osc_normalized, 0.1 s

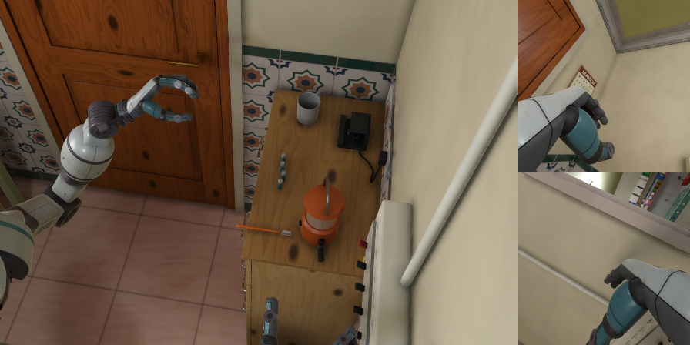R 778 -185 647, 49 86 17, 86 -51 9, 119, tips 21 -14 152, 30 130 154, 6 130 155. L 585 516 433, 91 -39 -12, -36 -62 -70, 39, tips 22 -27 153, 30 -86 155, 6 -86 155. Camera 638 -524 1618, 8 56 -83, 99 -11 1

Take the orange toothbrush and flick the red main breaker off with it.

[0.000, -0.001, 0.000, 0.000, 0.000, 0.000, -1.00, 0.000, 0.000, 0.000, 0.000, 0.000, 0.000, 0.000, 0.000, 0.000, 0.031, -0.049, -0.102, 0.113, 0.024, -0.003, 0.40, 0.000, -0.055, -0.006, 0.000, 0.037, -0.006, 0.000, 0.023, -0.006]
